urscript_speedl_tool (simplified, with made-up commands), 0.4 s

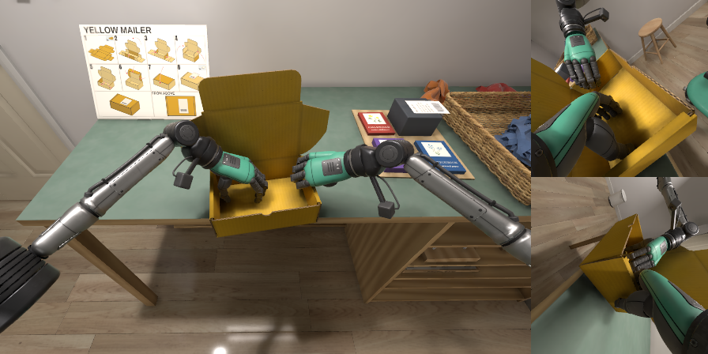R 114 458 404, -11 84 52, -99 -4 -13, 4, tips 12 49 124, 21 67 124, 4 69 124, -12 69 122, -26 70 109. L -57 479 372, 3 100 2, -100 3 -2, 60, tips 15 -8 124, 21 -82 125, 4 -84 125, -13 -85 121, -27 -87 109. Base. Head 0 41. Camera 1318, 0 73 68, 100 0 0

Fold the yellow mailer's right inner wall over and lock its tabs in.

right: speedl(in_tool([0.007, -0.005, 0.008, 0.17, -0.27, -0.15]), a=5)
right: rq_move(254)
right: set_thumb([-0.005, -0.017, 0.014])
right: set_index([-0.002, 0.009, 0.005])
right: set_middle([-0.001, 0.003, 0.001])
right: set_ring([0.000, 0.003, 0.001])
right: set_little([0.000, 0.000, 0.000])
left: speedl(in_tool([0.000, 0.000, 0.000, 0.00, 0.00, 0.00]), a=5)
left: rq_move(96)
left: set_thumb([0.000, 0.000, 0.000])
left: set_index([0.000, 0.000, 0.000])
left: set_middle([0.000, 0.000, 0.000])
left: set_ring([0.000, 0.000, 0.000])
left: set_little([0.000, 0.000, 0.000])
set_base([0.000, 0.000, 0.000])
set_head([0.00, 0.00])
